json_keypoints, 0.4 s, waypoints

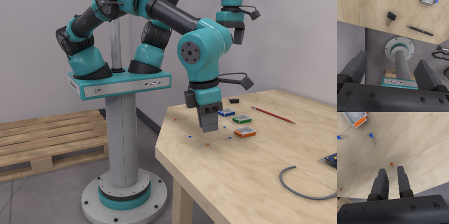R 832 -78 862, 7 16 -98, 92 -40 0, 21. L 557 225 1028, 0 0 -100, 0 -100 0, 94. Camera 1278 -470 1117, -80 49 -36, 52 86 2
{"right": {"points": [823.4, -97.5, 979.9, 813.4, -69.9, 861.8, 850.6, -85.9, 861.8]}, "left": {"points": [556.7, 225.4, 1147.9, 556.7, 168.4, 1027.9, 556.7, 282.4, 1027.9]}}

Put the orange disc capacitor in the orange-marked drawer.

{"right": {"points": [827.8, -79.2, 943.0, 818.4, -51.3, 824.9, 855.2, -68.3, 824.9]}}
